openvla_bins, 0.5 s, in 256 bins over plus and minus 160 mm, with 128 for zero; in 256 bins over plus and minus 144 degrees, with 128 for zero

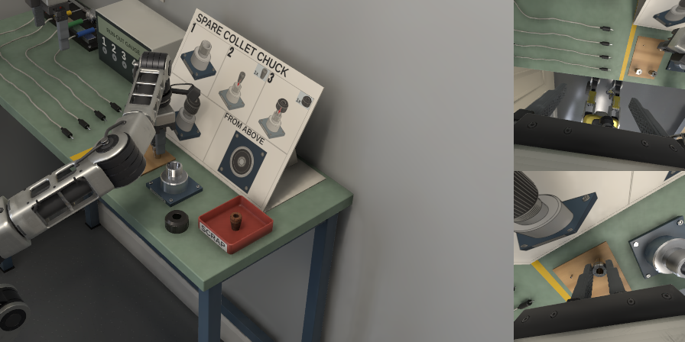R -225 -60 1939, -4 78 63, 44 58 -69, 23. L -449 -304 1864, -4 78 63, 59 53 -61, 110. Base. Camera 1221, 5 -78 -63

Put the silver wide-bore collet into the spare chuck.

131 103 105 128 128 128 0 128 128 128 128 128 128 255 128 128 128
